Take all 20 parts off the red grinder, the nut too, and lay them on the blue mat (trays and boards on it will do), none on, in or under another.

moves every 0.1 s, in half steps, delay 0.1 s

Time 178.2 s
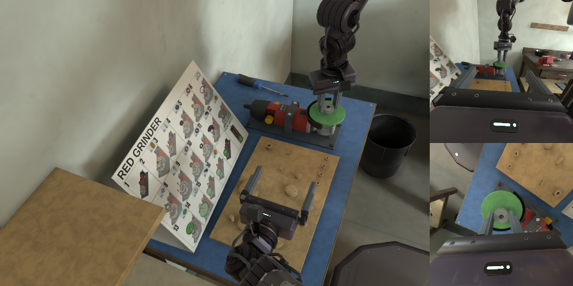C549 R558695443500600500402500482032e607586484 L519673369543500590590500457110e535615262

R558492543500532500500e581516527
R575522560500540500500e598538527
R582546564500546500500e602546520
R582562562500546500500e598542511
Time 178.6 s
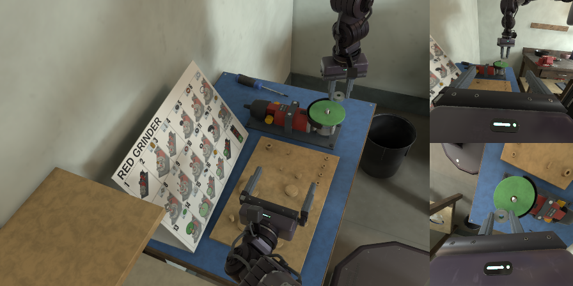C549 R571696453500600500400500507032e628592490 L519673369543500590590500457110e535615262

R576572555500542500500e581538500
R566576547500536500500e561532497
R553578538500530500500e534528496
R533570525502518500500
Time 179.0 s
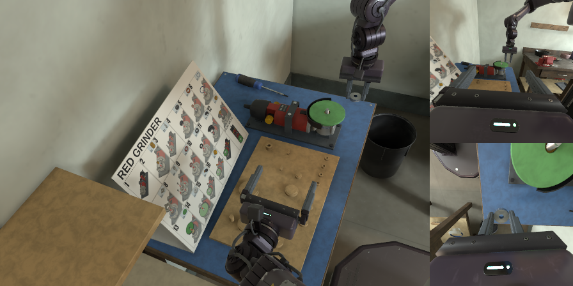C549 R585711463500600499406500535032e640598490 L520673369543500590590500457110e535615262

R515556511502508500500
R505540503
R502526500
R503512497
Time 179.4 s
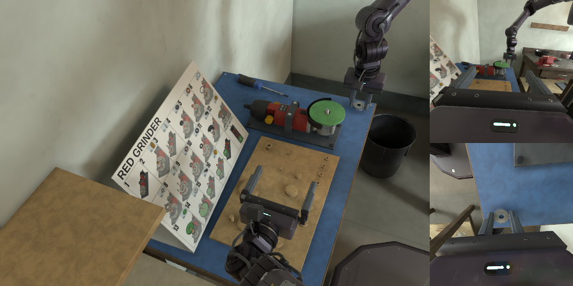C549 R589725467501600500410501543032e638603489 L519673369543500590590500457110e535615262

hold
hold
hold
R501500498498500500540
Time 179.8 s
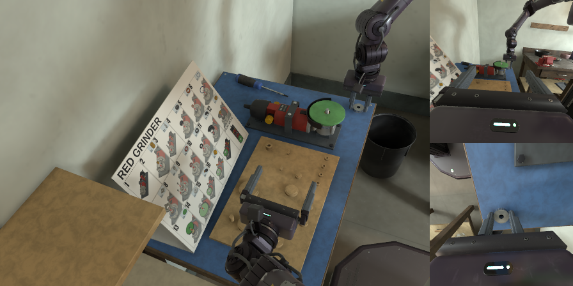C549 R589725467500600500410500543032e638603489 L519673369543500590590500457110e535615262

R501500498498500500540
R501500498500500500540
R501500498500500500540
R502500500500500500540
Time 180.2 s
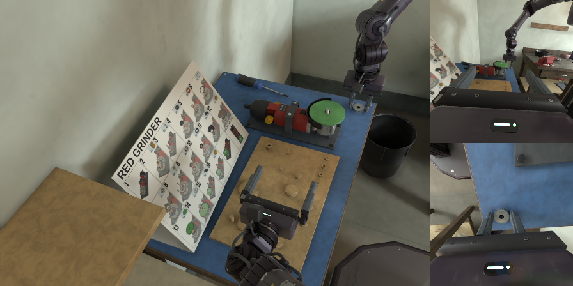C549 R589725467500600500410500543051e638603489 L520673369543500590590500457110e535615262

R502500500500500502540
R502498500500500502540
R502498500500500500538
hold
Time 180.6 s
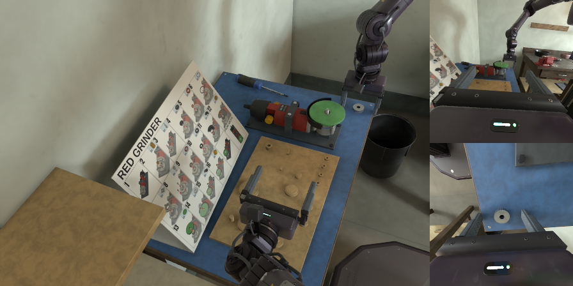C549 R590725467500600500410500543101e639603489 L520673369543500590590500457110e535615262

hold
R500494500
R501476498
R499452496500506500500
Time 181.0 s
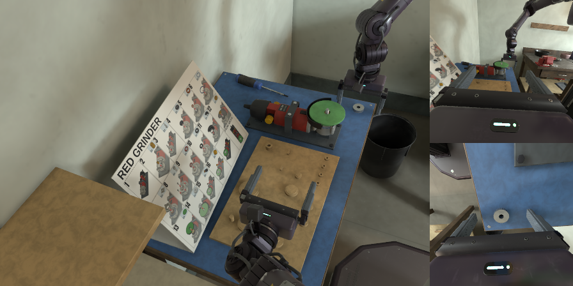C549 R589723467500600500410500543110e640603489 L519673369543500590590500457110e535615262

R483434484500530500500
R467424467500556500500
R451428454500576500500
R444436448500590500500
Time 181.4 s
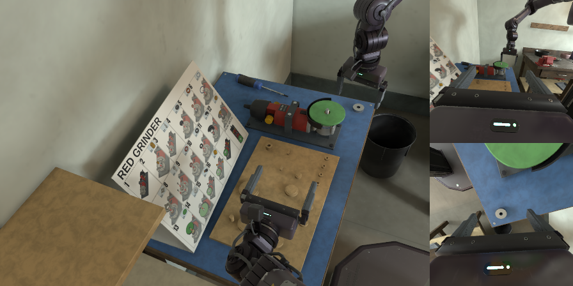C549 R583708461499600500432500574110e640600489 L520673369543500590590500457110e535615262

R441444445500596498500
R441452445500596498500
R441462445500598500500
R443470444500598500500e417500488
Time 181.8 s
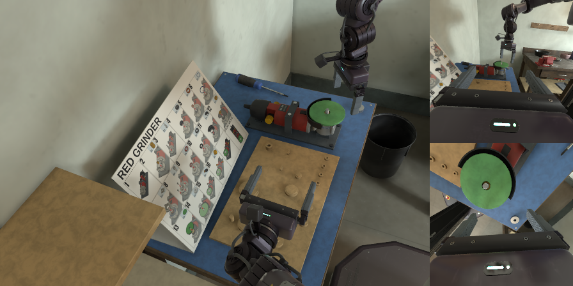C549 R569697449500600500499500600110e624600489 L519673369543500590590500457110e535615262

R453492454500582500500
R467518469500556500500
R486532485500530500500
R499530496
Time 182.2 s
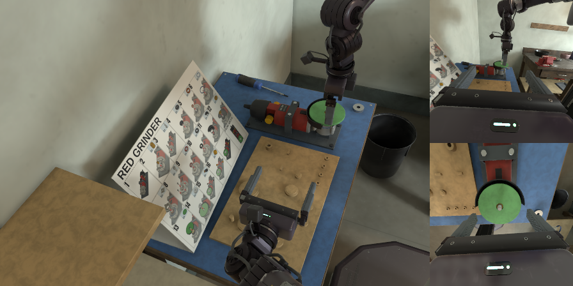C549 R561700441500600500543500590110e613603486 L519673369543500590590500457110e535615262

R504520501
R504508501
hold
hold
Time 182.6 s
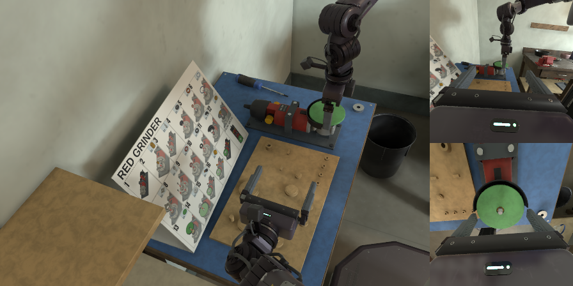C549 R561703441500600500543500590110e612604486 L519673369543500590590500457110e535615262

hold
R502500500500500500460
R502500500500500500460
R502500501500500500460
hold
R502498500500500500460
R502498500500500500460
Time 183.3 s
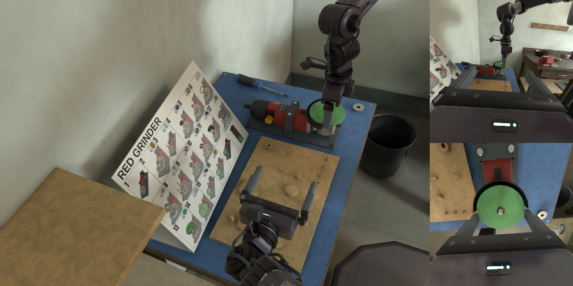C549 R561703442500600500543500590097e612604486 L519673369543500590590500457110e535615262

R502498500500500500490
R502488500500500500490
R502472500500500500490
R501452504500504500500
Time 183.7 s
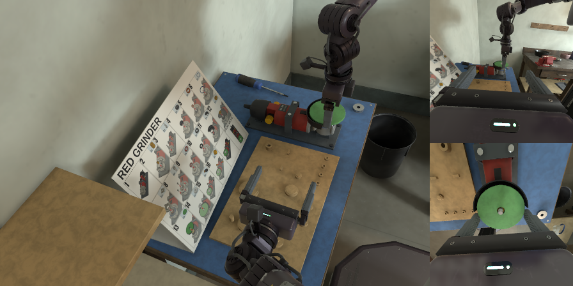C549 R561701441500600500543500590097e612603486 L519673369543500590590500457110e535615262

R499434513500508500500e512468507
R490448542500526500500e517460508
R481486579500550500500e518474506
R474522601500564500500
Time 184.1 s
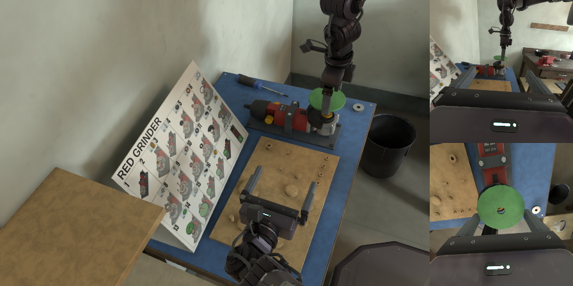C549 R559691448500600500556500583097e617597488 L520673369543500590590500457110e535615262

R472540608500568500500
R474554601500564502500
R477566588500556502500
R485578562502540501500
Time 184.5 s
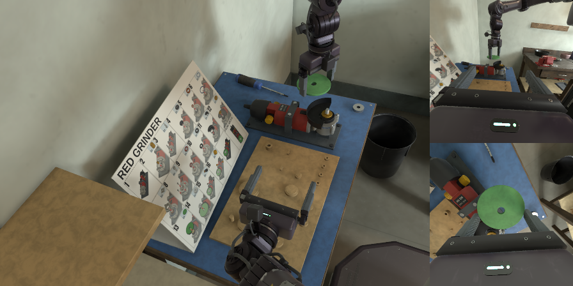C549 R553701471500600499589500546097e617601488 L519673369543500590590500457110e535615262

R493586529502520501500
R500582506
R501570498
R501552496
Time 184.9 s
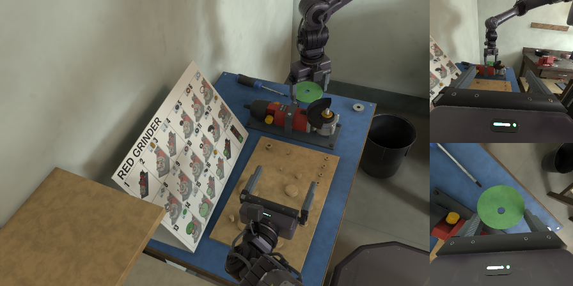C549 R551719477500600500594500533097e613609485 L519673369543500590590500457110e535615262

R503534497
R504518499
hold
hold
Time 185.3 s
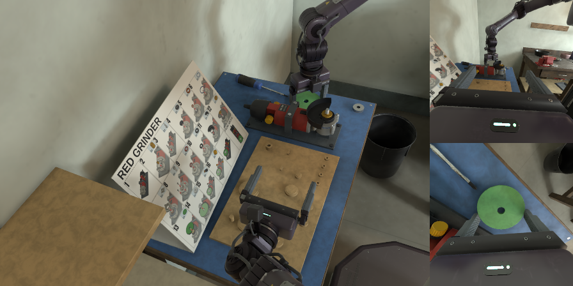C549 R551726477500600500594500534097e611612484 L519673369543500590590500457110e535615262

hold
hold
R500498498
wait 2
R501500498500500500513
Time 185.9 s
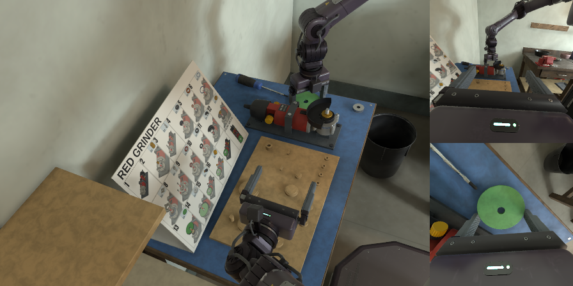C549 R551726477500600500594500534097e611612484 L519673369543500590590500457110e535615262

hold
hold
hold
hold
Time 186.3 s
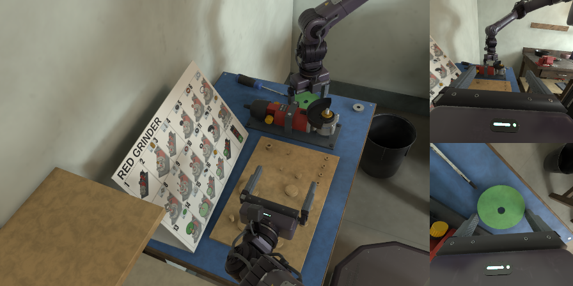C549 R551726476500600500594500534110e611612484 L519673369543500590590500457110e535615262

hold
hold
R502488501
R502474501
R502466500
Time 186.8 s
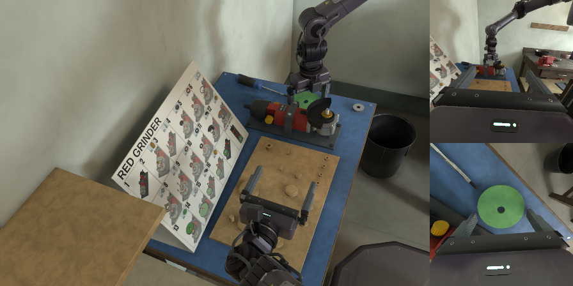C549 R551723477500600500594500534110e612611485 L519673369543500590590500457110e535615262

R502466500
R504476499
R502488500
hold
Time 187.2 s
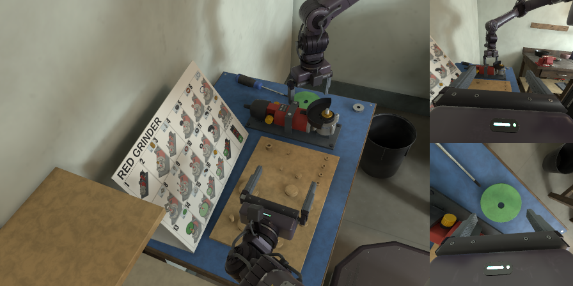C549 R551718477500600500594500534110e614609486 L520673369543500590590500457110e535615262

hold
R502496500500500500460
R501486498500500500460
R503472495500498500460
R506460484500490500500
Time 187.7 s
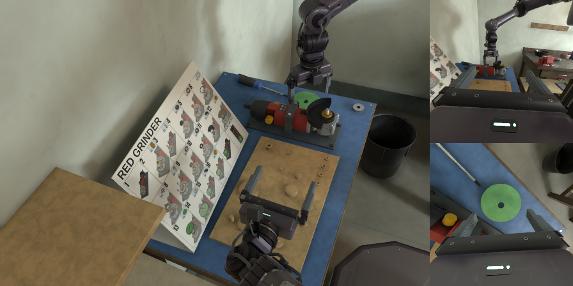C549 R551716476500600500594500534110e614608486 L519673369543500590590500457110e535615262

R508452473500482500460
R511446460500474500460
R512442450500468500463
R513444439500462500500
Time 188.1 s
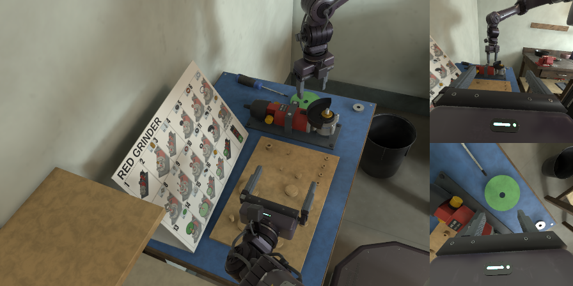C549 R553706470500600500588500548056e617603488 L519673369543500590590500457110e535615262

R516446434500456500500e492474500
R517452430500452498500
R517460428500452498500
R517480428500452500500
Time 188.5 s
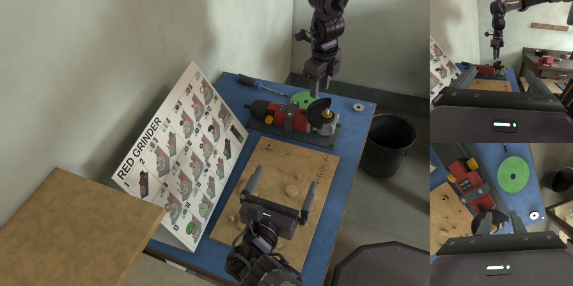C549 R556694455500600500566500575040e615598487 L519673369543500590590500457110e535615262

R514500434500456500500
R512524456500472498500
R507542480498488500500
R505542495498496500500
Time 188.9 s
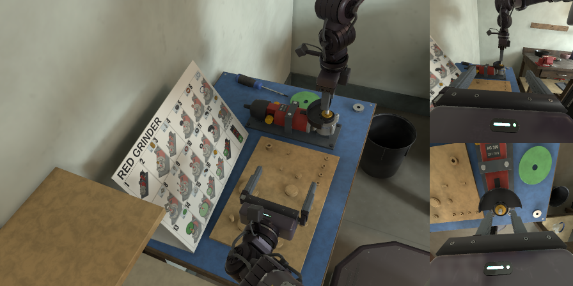C549 R558696443500600500544500590040e611601486 L519673369543500590590500457110e535615262

R504530499
R502522501
R502516501
R502508500
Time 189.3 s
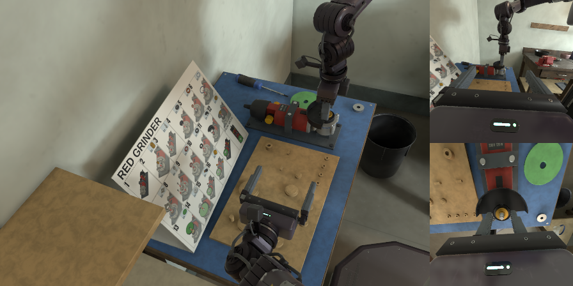C549 R558703443500600500543500590040e610603485 L519673369543500590590500457110e535615262

hold
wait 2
R502500501500500500460
hold
hold
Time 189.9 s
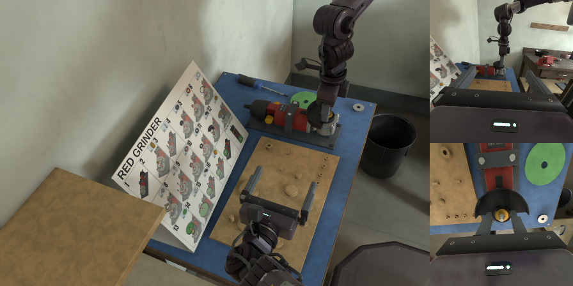C549 R558704443500600500543500590040e610604485 L519673369543500590590500457110e535615262

R502498500
hold
hold
R502490500
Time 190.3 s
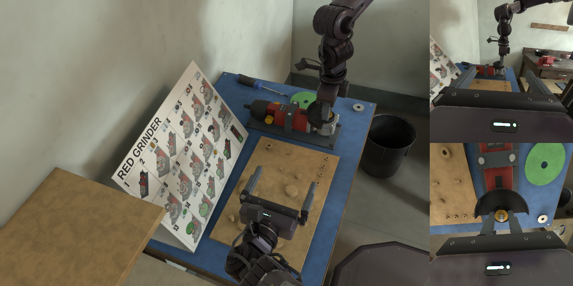C549 R558704443500600500543500590028e610604485 L519673369543500590590500457110e535615262

R502472501
R504450501500502502500
R506428500500504500500e510460508
R530446505500522500500e521456509
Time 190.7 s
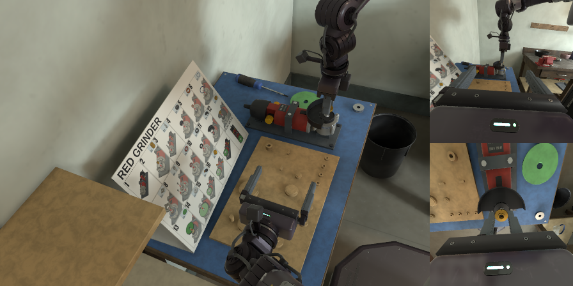C549 R558694443499600500544501590028e612599486 L519673369543500590590500457110e535615262

R567500514500552500500e553488513
R592548520500570498500e574520516
R594574522500572500500e574536508
R585588518500564500500
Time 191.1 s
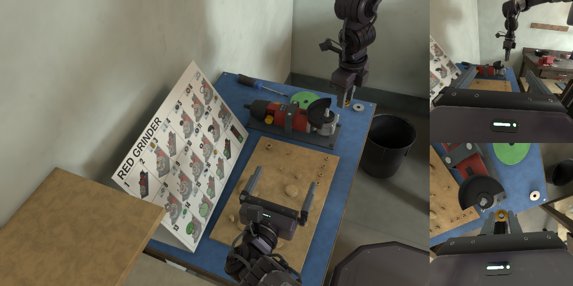C549 R575701446500600500580500560028e627600489 L520673369543500590590500457110e535615262

R569594513500552500500
R548586511500538500500
R526574506500520500500
R511556501500508502500
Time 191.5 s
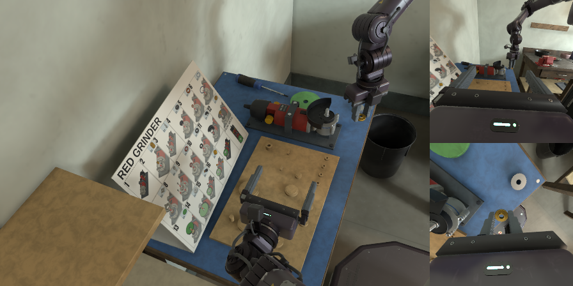C549 R586720449501600500594500534028e633607489 L520673369543500590590500457110e535615262

R504538499
R502520500
R502506500
hold
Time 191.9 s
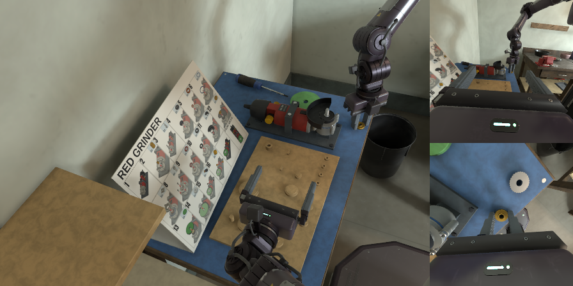C549 R586726449500600500594500533028e631610488 L519673369543500590590500457110e535615262

hold
hold
R502498500500500500510
hold
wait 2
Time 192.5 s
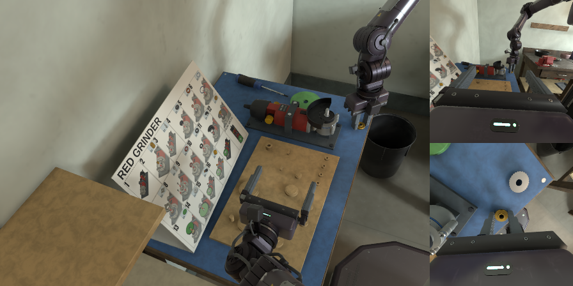C549 R586726449500600500594500533036e632610488 L519673369543500590590500457110e535615262

R502500500
hold
R502492500
R502476500
R502466500
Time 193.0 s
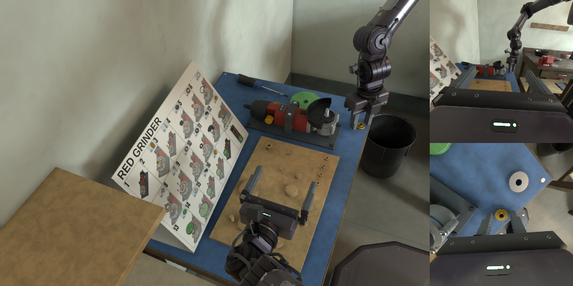C549 R586723449500600500594500533038e633609488 L519673369543500590590500457110e535615262

R500466498
R502474500
hold
hold
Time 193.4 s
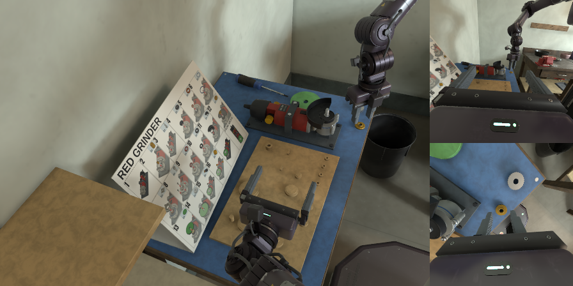C549 R586718449500600500594500533038e635607489 L520673369543500590590500457110e535615262

hold
R498478500500502500482
R490456501500506500500
R469438500500518500500
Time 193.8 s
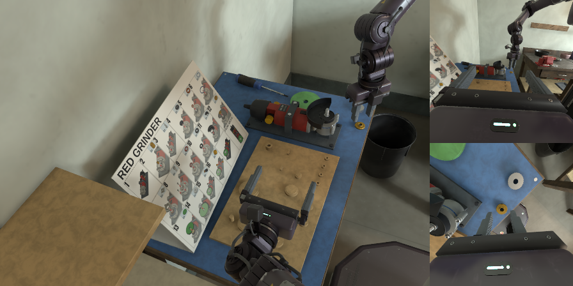C549 R585714449500600500595500531038e635605489 L519673369543500590590500457110e535615262

R446430497500532498500e457480502
R421428499500544498500e436480500
R405430499502552500500e422480495
R399440499502556500500
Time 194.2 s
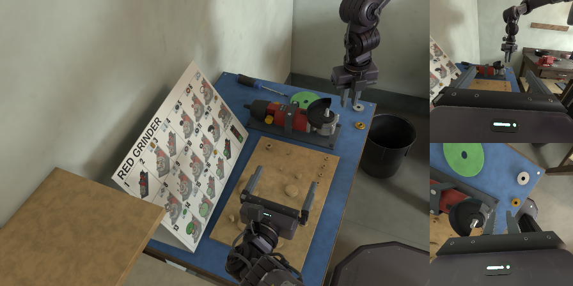C549 R569698449500600500600500500020e624601489 L519673369543500590590500457110e535615262

R397454499500558500500e411486481
R402484498500556500500e412484477
R418514500500548500500
R452540500500528500500
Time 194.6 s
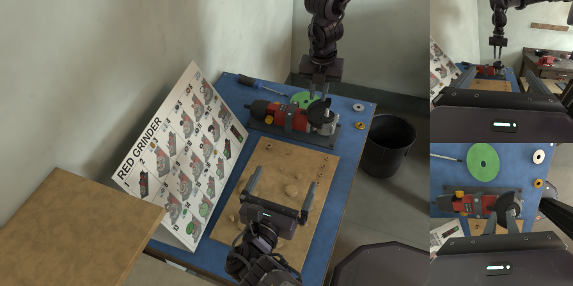C549 R547694449500600500592500460020e606599484 L519673369543500590590500457110e535615262

R488552501
R504544501
R506530500
R504514501
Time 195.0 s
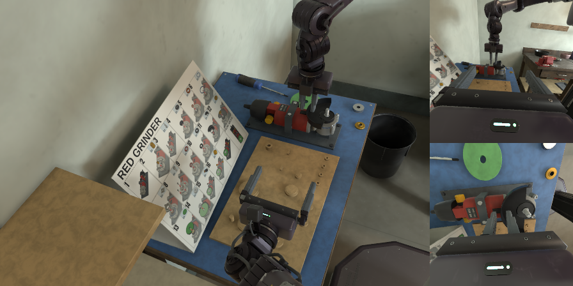C549 R545704449500600500590500457020e603604483 L520673369543500590590500457110e535615262

hold
hold
hold
hold
hold
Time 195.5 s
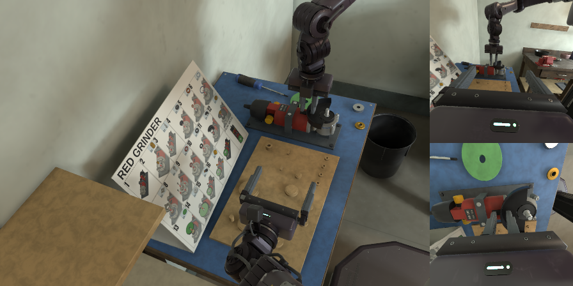C549 R546704449500600500590500457020e603604483 L519673369543500590590500457110e535615262

hold
R502498501
hold
hold
hold
R502498500500500500480
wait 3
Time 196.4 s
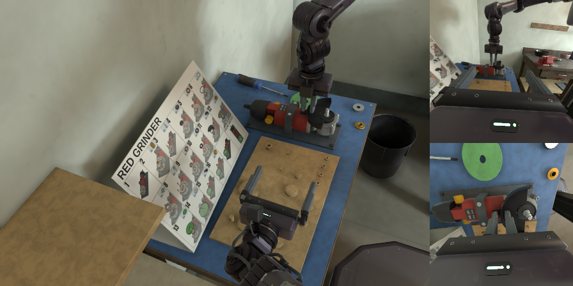C549 R546704449500600500590500457004e603604483 L519673369543500590590500457110e535615262

hold
hold
R502494501
R502476501
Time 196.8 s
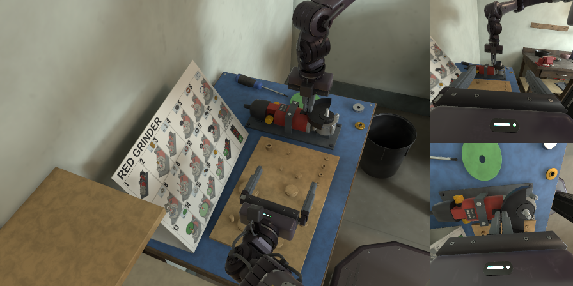C549 R546703449501600500590499457003e603603483 L519673369543500590590500457110e535615262

R502448501
R502418501e510458508
R517424508499482496500e505438505 Le495500505
R542464527496452484500e502440501
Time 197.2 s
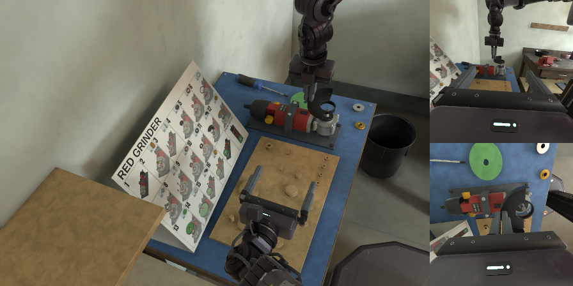C549 R547689450501600500592499462003e606594484 L519673369543500590590500457110e535615262

R560514541494430477500e498468499
R567558551496420474500
R562592548500426477500
R549610537504442483500
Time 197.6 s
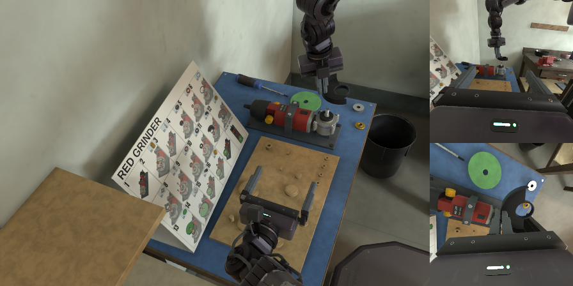C549 R560700460519598503597481516003e604593484 L519673369543500590590500457110e535615262

R530604521503462489500
R515586509
R504562501500496500500
R504542499
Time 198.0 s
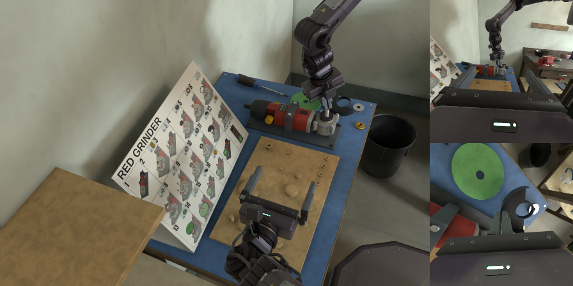C549 R564720463523597508592476532003e598603480 L519673369543500590590500457110e535614262

R502524500e494526493
Re504516499
R502502500
hold
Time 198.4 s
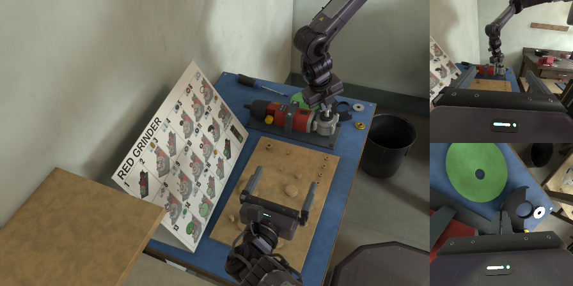C549 R564723462523597508591475532003e598606480 L519673369543500590590500457110e535614262

hold
R502502500500500502519
hold
hold
hold
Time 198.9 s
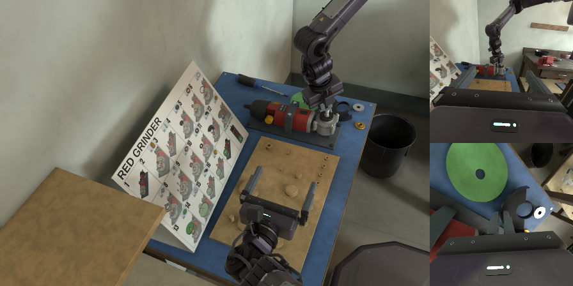C549 R564723462523597508591476532022e598607479 L519673369543500590590500457110e535615262

hold
hold
R502486500
R502464501
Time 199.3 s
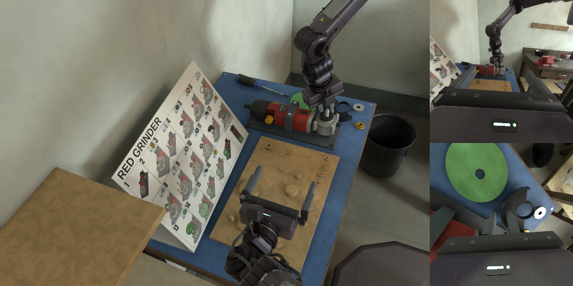C549 R564722462523597508592476532022e598606480 L519673369543500590590500457110e535615262

R502450501
R502448500
R504462499
R502482500
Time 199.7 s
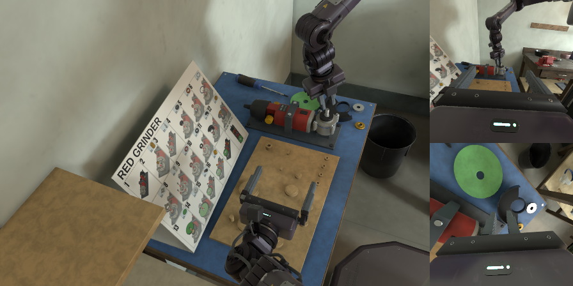C549 R564712462522597508592476532022e602601482 L519673369543500590590500457110e535615262

hold
hold
hold
hold
R504482499500500500528
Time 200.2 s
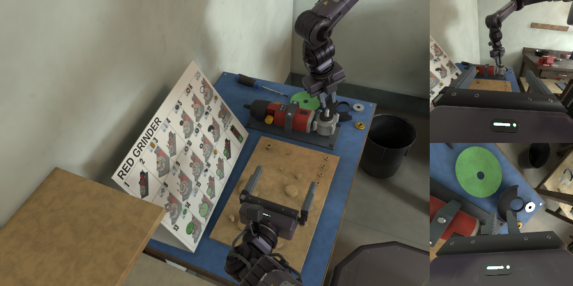C549 R564712463523597508592476532022e602601482 L519673369543500590590500457110e535615262

R503464497498498500500
R499450488497484505500
R494444475496468509500
R489444457493450512500e512466505
